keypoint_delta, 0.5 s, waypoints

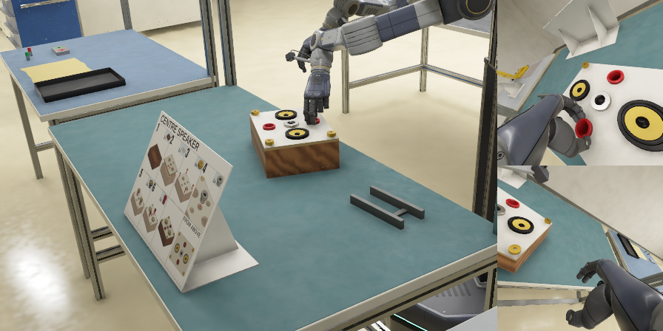R 183 628 2075, 0 100 0, -100 0 -1, 61, tips 15 9 124, 24 85 125, 6 84 126, -10 40 66, -21 39 59. L 144 696 1770, 0 100 0, 30 0 95, 33, tips 15 -23 125, 24 -71 125, 6 -72 125, -10 -40 60, -21 -40 54. Base. Camera 1630, -3 43 90, 100 8 0

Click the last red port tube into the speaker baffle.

R500500500495500500504500500t500500500i500501500r500500500l500500500 L500492499494500479508500522t501485497i499507498m500507498r500499497l500499497 B500500500
